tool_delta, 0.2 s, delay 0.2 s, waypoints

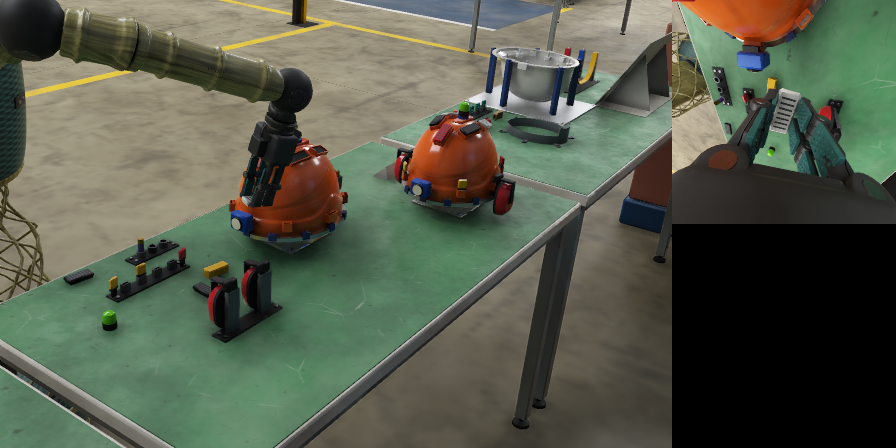R -124 677 1538, -26 97 1, 63 18 -76, 25. Base. Camera 875, 2 43 90, 100 -5 0

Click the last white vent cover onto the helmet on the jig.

R547487462504496491475 B500500500
